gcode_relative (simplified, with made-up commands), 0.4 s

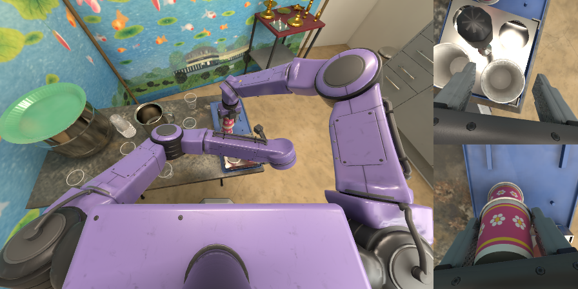R 540 -57 100, 0 0 -100, 32 -95 0, 67. L 375 -164 121, 46 12 -88, 25 -97 1, 77. Base. Head 0 63. Camera 113 0 698, 45 0 -89, 0 -100 0

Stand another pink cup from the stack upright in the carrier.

T1 G91 G1 X-0.5 Y-0.1 Z1.0 A0.0 B0.0 C0.0 S66.5
T2 G91 G1 X0.1 Y51.3 Z30.7 A-1.4 B1.7 C-12.1 S85.6
